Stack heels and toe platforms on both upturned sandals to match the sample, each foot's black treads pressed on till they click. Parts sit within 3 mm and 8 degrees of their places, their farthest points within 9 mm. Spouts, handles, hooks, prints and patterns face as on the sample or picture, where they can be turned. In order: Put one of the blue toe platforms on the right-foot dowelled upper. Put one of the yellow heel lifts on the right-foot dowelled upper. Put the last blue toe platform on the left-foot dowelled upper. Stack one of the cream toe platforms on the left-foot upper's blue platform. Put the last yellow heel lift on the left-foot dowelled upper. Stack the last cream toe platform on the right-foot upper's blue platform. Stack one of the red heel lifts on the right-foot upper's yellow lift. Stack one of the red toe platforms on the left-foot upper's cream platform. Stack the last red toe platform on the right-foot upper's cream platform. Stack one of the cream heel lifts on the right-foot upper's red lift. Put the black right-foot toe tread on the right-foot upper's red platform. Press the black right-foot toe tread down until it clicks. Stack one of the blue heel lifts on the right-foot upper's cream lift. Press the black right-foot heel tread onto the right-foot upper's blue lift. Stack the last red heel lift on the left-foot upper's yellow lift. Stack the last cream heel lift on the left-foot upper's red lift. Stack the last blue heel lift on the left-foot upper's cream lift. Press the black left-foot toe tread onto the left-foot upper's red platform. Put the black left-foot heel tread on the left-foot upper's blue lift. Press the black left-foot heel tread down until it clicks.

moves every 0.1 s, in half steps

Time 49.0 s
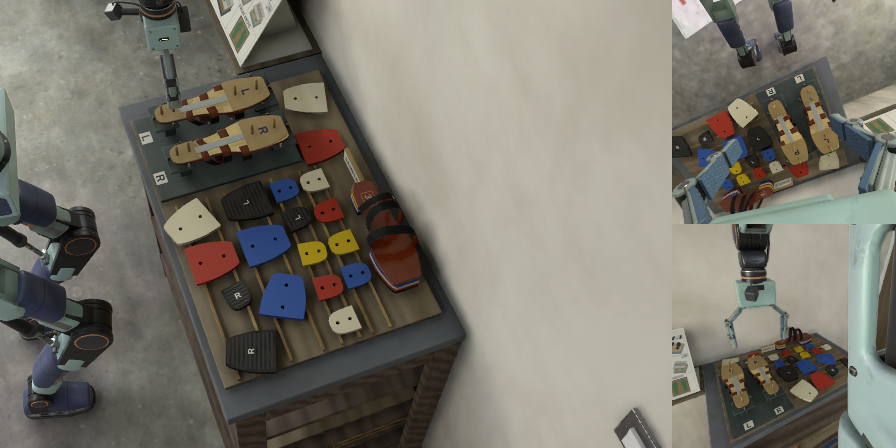C558 R437833533501600500475500597138e357735507

hold
B501498501
B502494504
B504487507
B507481510
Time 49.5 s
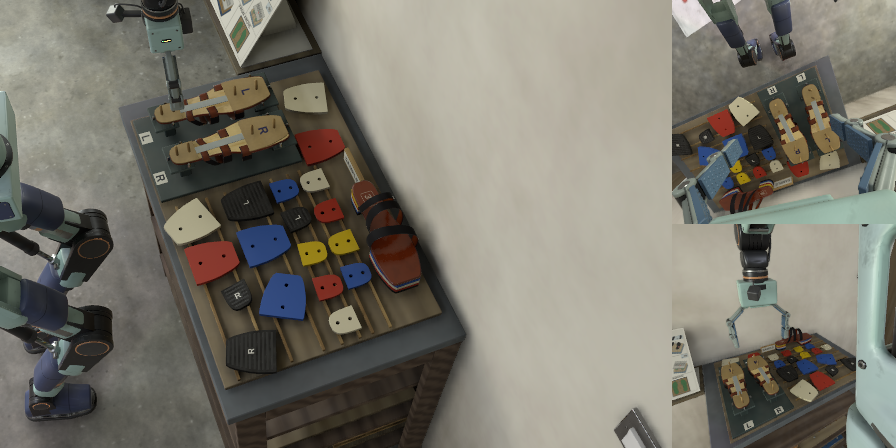C558 R439833532501600500474500597138e359735505

B509476513
B511472516
B512469518
B512467518
B512466519
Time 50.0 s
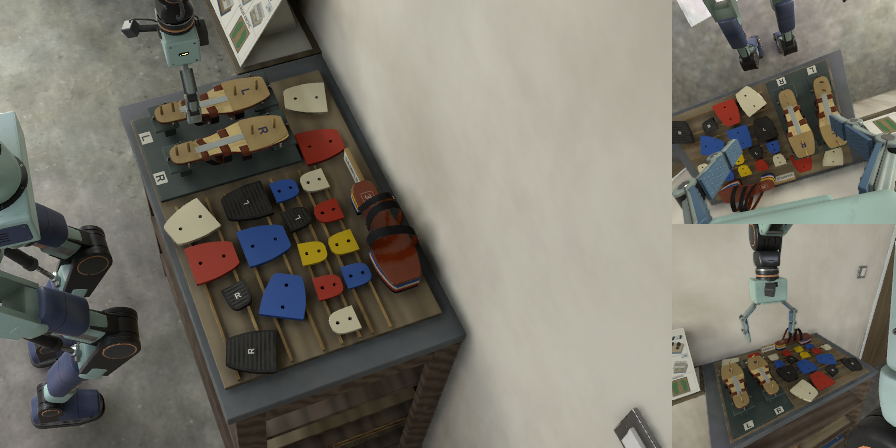C558 R447833524501600500468500595138e368735493

B513466519
B512468518
B511471516
B509476514
B507480512
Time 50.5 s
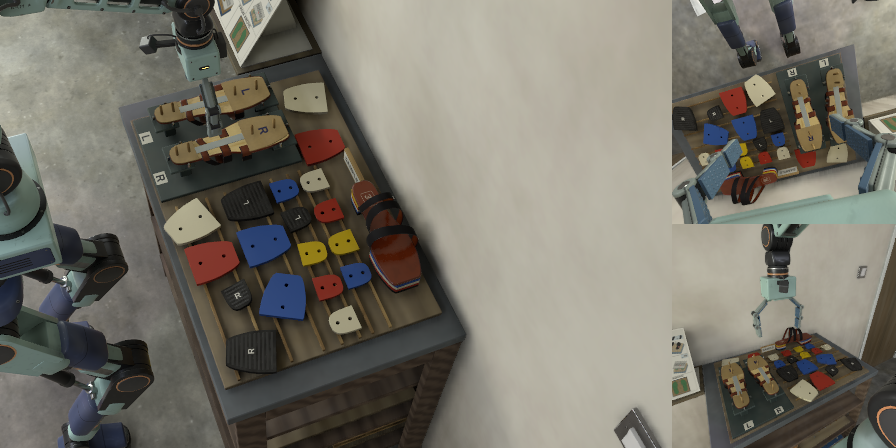C558 R455833517501600501462500592138e379735480

B505485509
B503491505
hold
hold
hold
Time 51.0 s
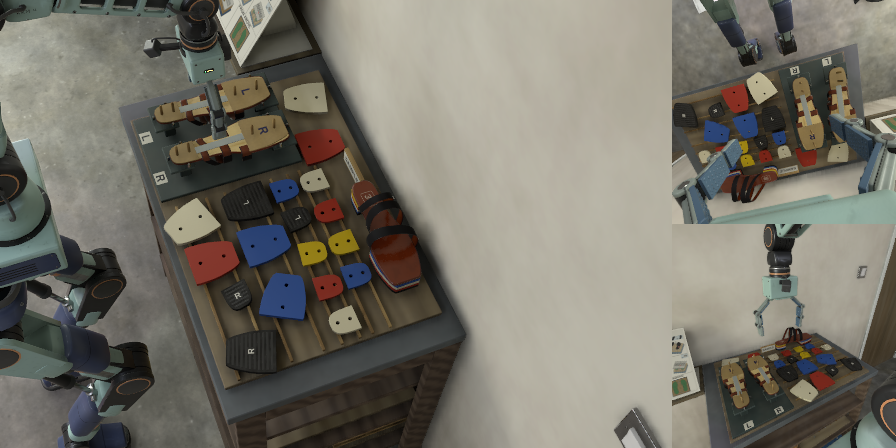C558 R457833516501600501461500592138e382735477

hold
R505514491500500500461
R513532480
R525556465
R530578452
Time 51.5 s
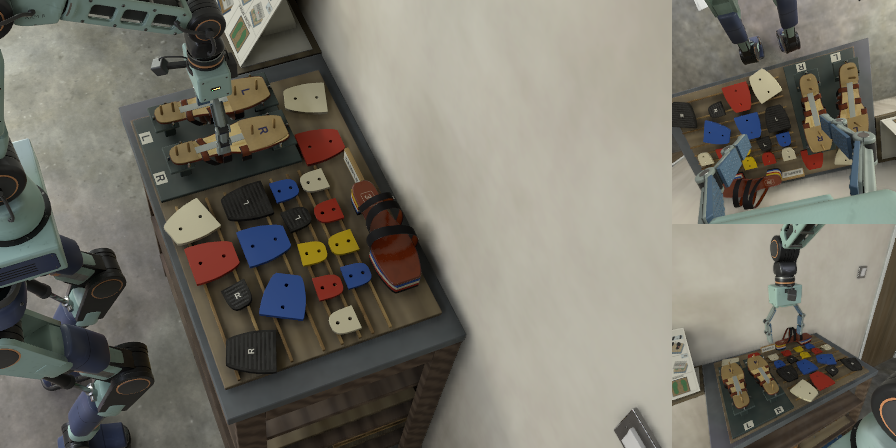C558 R461842510500600500461500592108e385736478

R533588446
R535588443
R537590443
R537590443
R535588445
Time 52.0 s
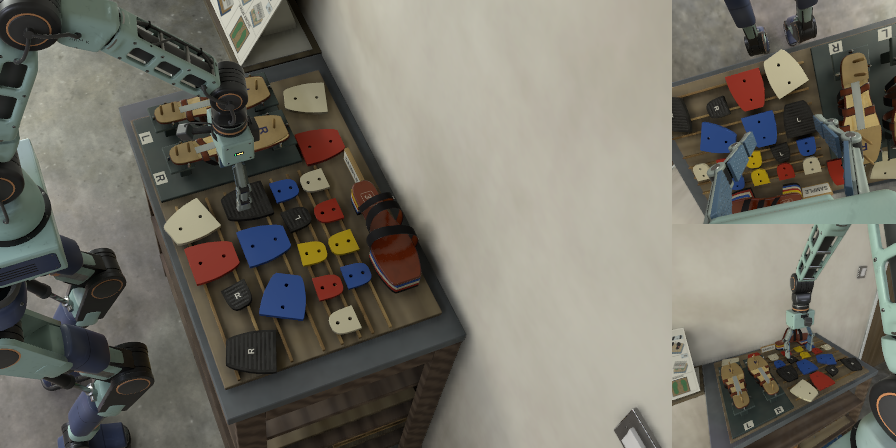C558 R471867494500600500461500592099e402741481

R535588445500502500500
R535588445
R532582450
R524562461
R516538475
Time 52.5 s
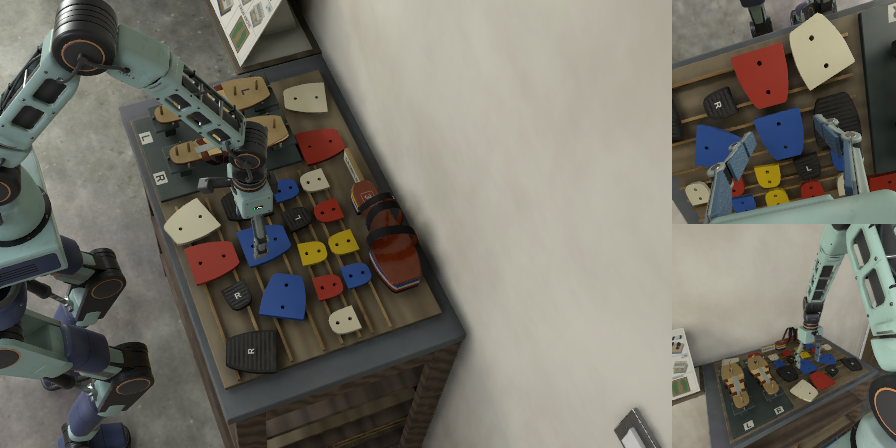C558 R479888482499600501461499592099e420752480

R508516488
hold
R500500500
hold
R500502500
R502516500
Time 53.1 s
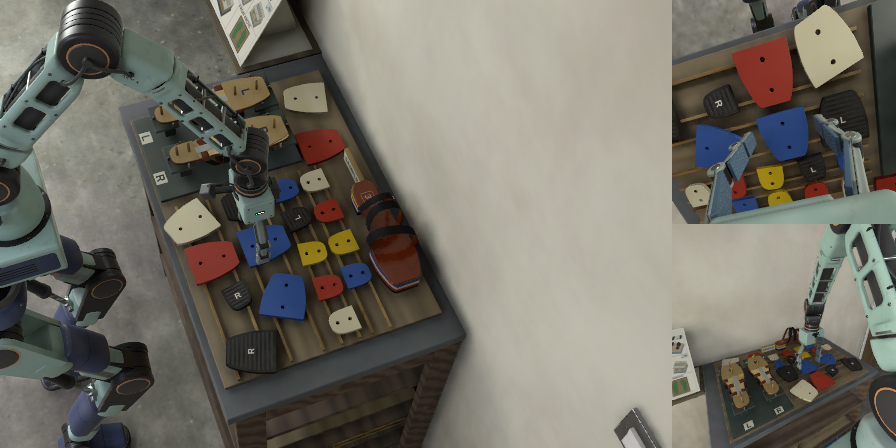C558 R480890481500600500461500592099e422753479

R504530497
R504530497
R500522500500500498500
R498514500
R500508500
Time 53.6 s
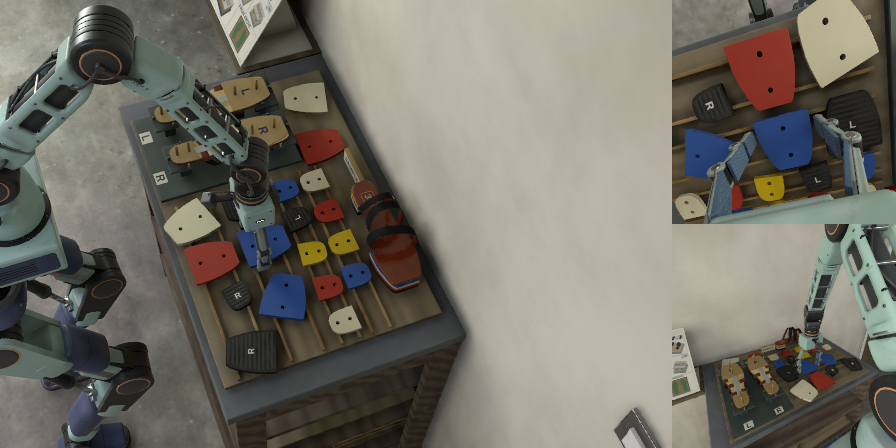C558 R480896480501600500461500592099e426756480

R500504500
hold
R500500500500500500482
hold
hold
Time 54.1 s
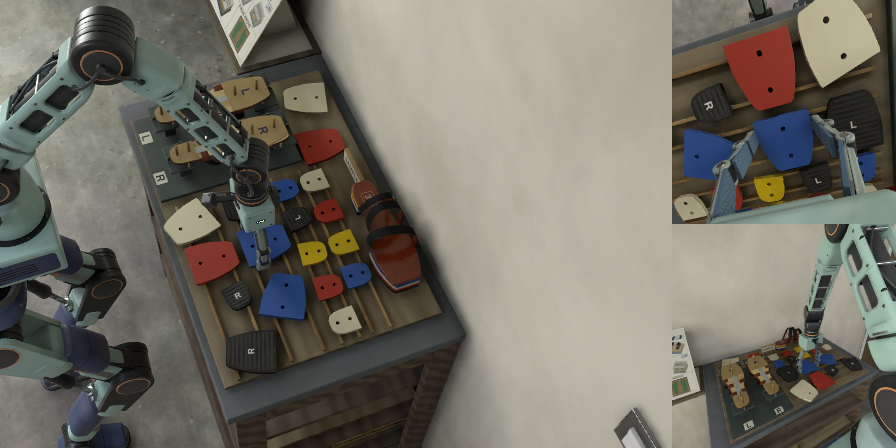C558 R480897480501600500461500592088e426757480

hold
hold
hold
hold
R500502500500500500496
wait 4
R500484502
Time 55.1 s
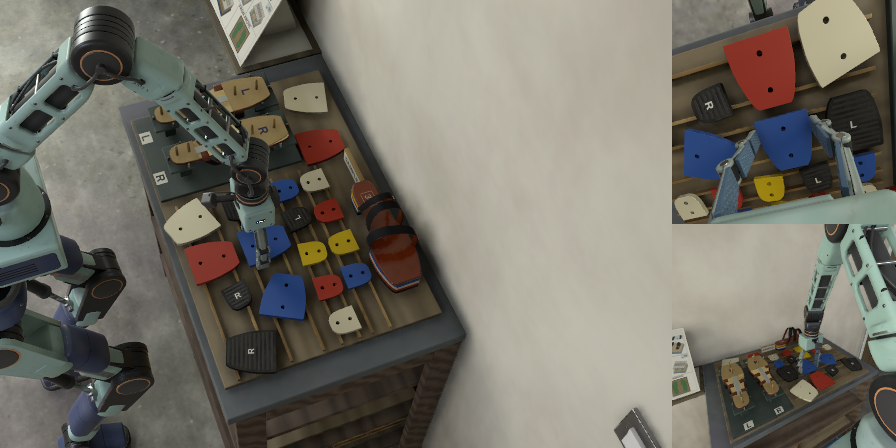C558 R480896480501600500461500592084e426757480

R499464508
R498444535
R497434565
R495434590
R493444603
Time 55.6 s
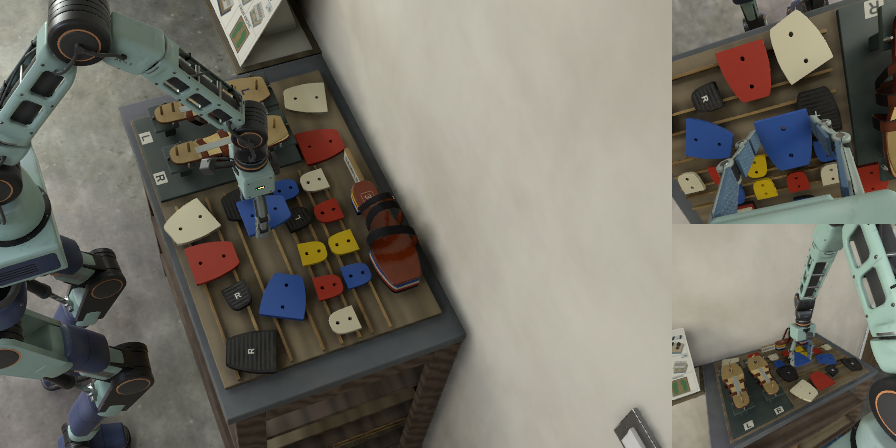C558 R479882494501600500462500592084e417750485

R493452605
R494452609
R494456609
R493464613
R492482611
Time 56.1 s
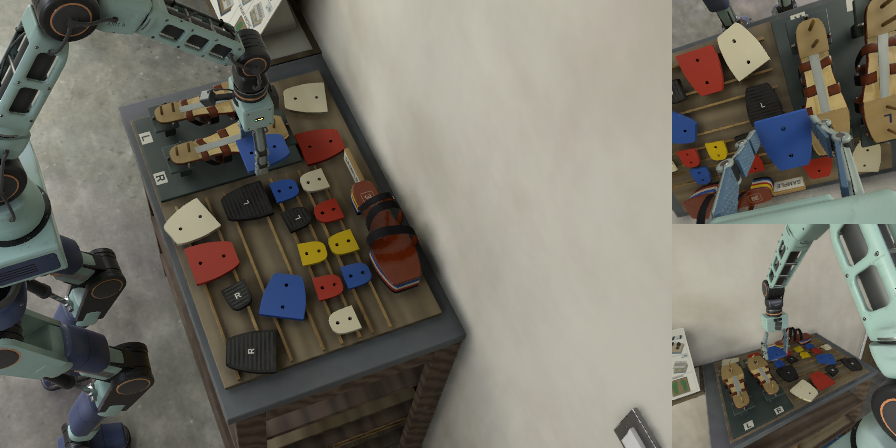C558 R477870524501600500461500592084e411749495

R493498605
R494508582
R497508553
R500504522
hold
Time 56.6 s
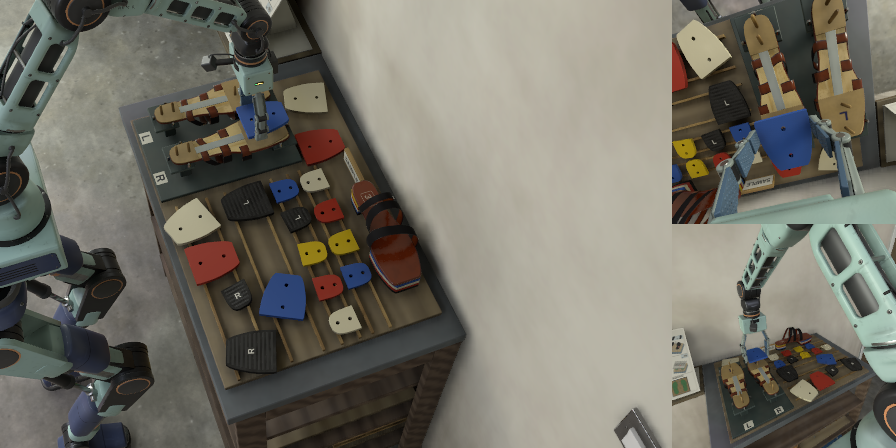C558 R476870543500600500461500592084e412753503

hold
hold
R500504500
R498508500
R498510500
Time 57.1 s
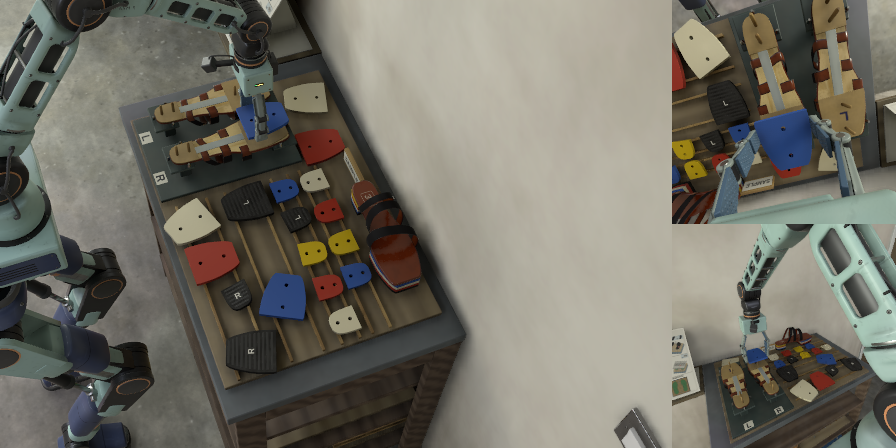C558 R476871543500600500461500592084e412754503

R500510500
R500510500
R500512500
R500514498
R500518498
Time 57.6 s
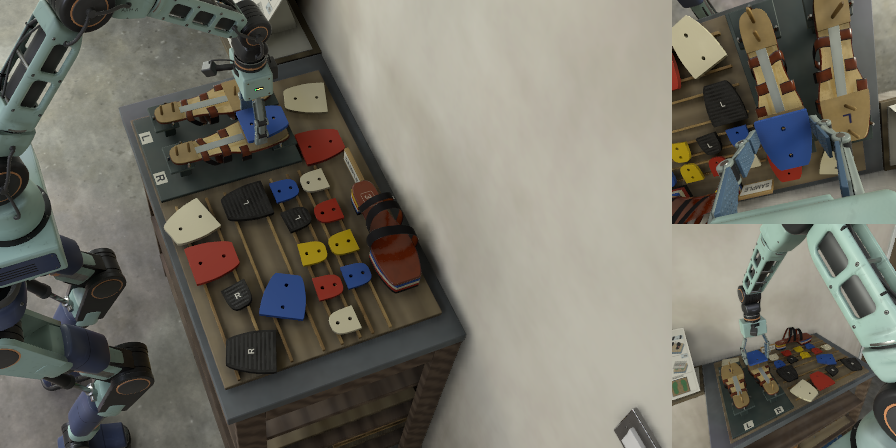C558 R475874542501600500461500592084e413755504

R500522500
R500524500
R500520500
R500512500
hold
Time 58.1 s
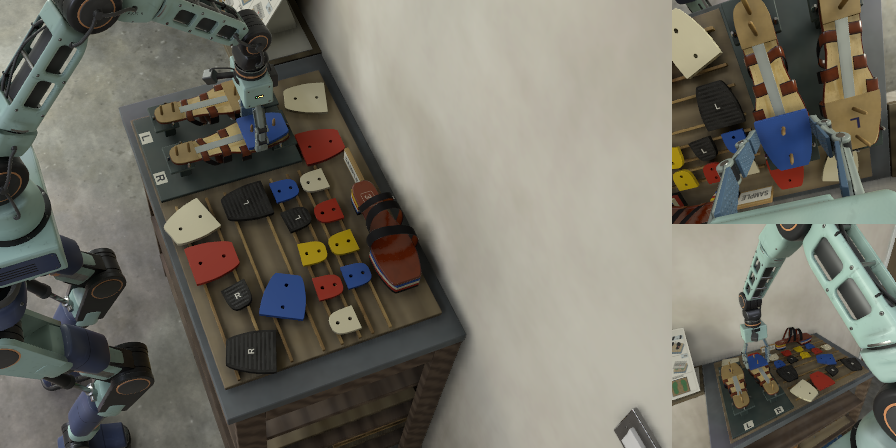C558 R475880542500600500461500592084e415757506

R500502500
hold
hold
R500500500500500500514
hold
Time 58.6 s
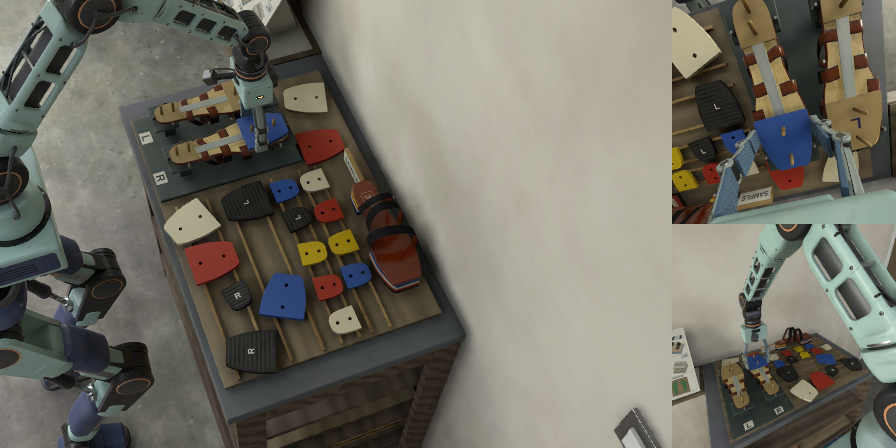C558 R475880542501600500461500592087e415757506

hold
hold
hold
hold
R502480500
R505460493500500500464
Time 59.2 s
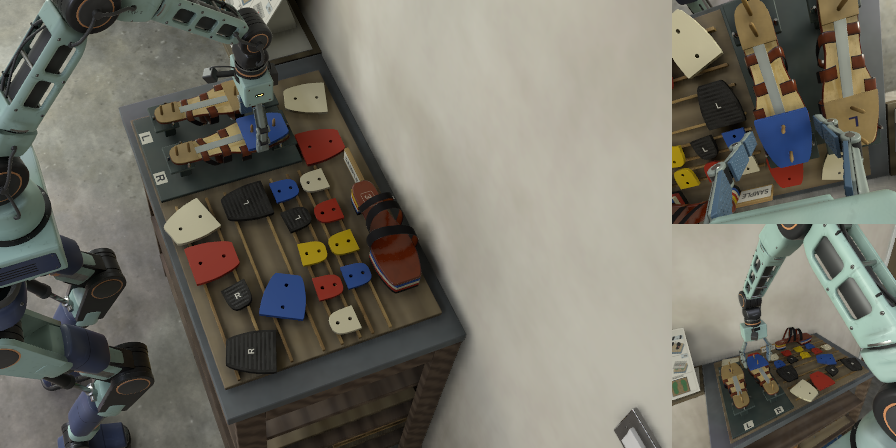C558 R476877542501600501461500592098e415756505

R524444474
R546442450
R565464428
R575488416
R580502411
